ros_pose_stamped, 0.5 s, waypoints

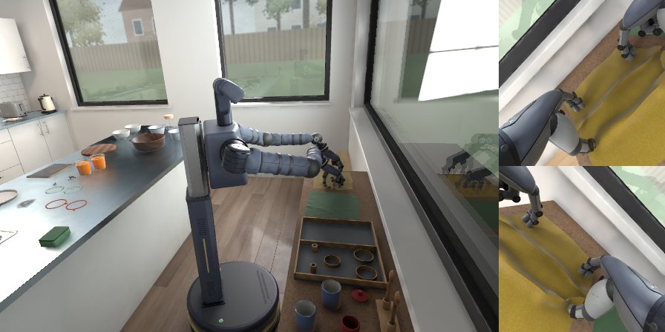R 614 76 18, 1 0 -100, 97 -26 1, 62, tips 15 8 124, 24 85 126, 6 85 125, -10 41 66, -21 39 59. L 689 250 19, 0 0 -100, -82 57 -1, 62, tips 15 -8 124, 24 -85 125, 6 -85 125, -10 -40 66, -21 -39 59. Base. Camera -25 -1355 768, 12 92 -37, 99 -15 -7
right_pose: {position: {x: 0.6145, y: 0.0762, z: 0.0181}, orientation: {x: 0.792, y: 0.610, z: 0.001, w: 0.003}}
right_gripper: {position: 0.0621}
right_thumb: {thumb_x: 0.0149, thumb_y: 0.0081, thumb_z: 0.1243}
right_index: {index_x: 0.0241, index_y: 0.0852, index_z: 0.1255}
right_middle: {middle_x: 0.0061, middle_y: 0.0851, middle_z: 0.1253}
right_ring: {ring_x: -0.0097, ring_y: 0.0405, ring_z: 0.0657}
right_little: {little_x: -0.0215, little_y: 0.0391, little_z: 0.0594}
left_pose: {position: {x: 0.6889, y: 0.2505, z: 0.0188}, orientation: {x: -0.464, y: 0.886, z: -0.002, w: 0.001}}
left_gripper: {position: 0.0620}
left_thumb: {thumb_x: 0.0150, thumb_y: -0.0081, thumb_z: 0.1244}
left_index: {index_x: 0.0238, index_y: -0.0853, index_z: 0.1254}
left_middle: {middle_x: 0.0060, middle_y: -0.0848, middle_z: 0.1248}
left_ring: {ring_x: -0.0098, ring_y: -0.0403, ring_z: 0.0659}
left_little: {little_x: -0.0214, little_y: -0.0392, little_z: 0.0591}
base: {forward: 0.0000, left: 0.0000, turn_left: 0.000}

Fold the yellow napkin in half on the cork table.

right_pose: {position: {x: 0.6145, y: 0.0762, z: 0.0101}, orientation: {x: 0.792, y: 0.610, z: -0.001, w: 0.002}}
right_gripper: {position: 0.0563}
right_thumb: {thumb_x: 0.0148, thumb_y: 0.0139, thumb_z: 0.1242}
right_index: {index_x: 0.0241, index_y: 0.0812, index_z: 0.1255}
right_middle: {middle_x: 0.0061, middle_y: 0.0821, middle_z: 0.1253}
right_ring: {ring_x: -0.0097, ring_y: 0.0402, ring_z: 0.0655}
right_little: {little_x: -0.0213, little_y: 0.0390, little_z: 0.0593}
left_pose: {position: {x: 0.6889, y: 0.2505, z: 0.0108}, orientation: {x: -0.464, y: 0.886, z: 0.001, w: -0.002}}
left_gripper: {position: 0.0565}
left_thumb: {thumb_x: 0.0151, thumb_y: -0.0130, thumb_z: 0.1243}
left_index: {index_x: 0.0237, index_y: -0.0814, index_z: 0.1254}
left_middle: {middle_x: 0.0060, middle_y: -0.0808, middle_z: 0.1248}
left_ring: {ring_x: -0.0099, ring_y: -0.0411, ring_z: 0.0657}
left_little: {little_x: -0.0212, little_y: -0.0393, little_z: 0.0593}
